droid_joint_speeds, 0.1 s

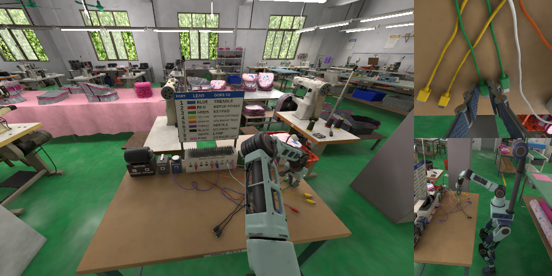R joints 10 70 -52 78 60 40 -6, 528 -465 24, 13 -32 -94, 92 38 0, 21. Torso joints 364. Base. Head -6 32. Camera 9 126 722, 84 -9 -53, -10 -99 0

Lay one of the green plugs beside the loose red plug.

[0.00, 0.00, 0.00, 0.00, 0.00, 0.00, 0.00, 1.00, 0.000, 0.000, 0.000, 0.00, 0.00, 0.00]
